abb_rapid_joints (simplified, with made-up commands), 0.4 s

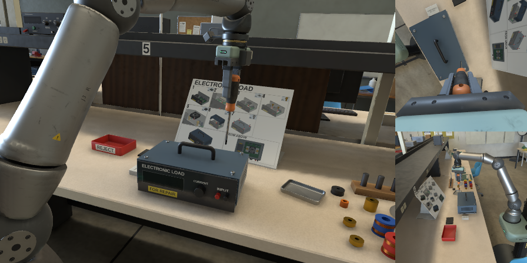R joints 29 22 5 66 -2 92 -97, 523 -233 279, 0 0 -100, 96 -29 0, 31. Torso joints 443. Base. Camera -194 -362 388, 91 28 -30, 31 -95 6
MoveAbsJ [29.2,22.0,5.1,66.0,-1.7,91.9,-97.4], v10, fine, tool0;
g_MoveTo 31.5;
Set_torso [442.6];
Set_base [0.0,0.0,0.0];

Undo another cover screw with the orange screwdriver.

MoveAbsJ [20.3,19.1,-2.0,69.4,0.5,91.2,-43.8], v150, fine, tool0;
g_MoveTo 21.7;
Set_base [-0.1,0.0,0.0];
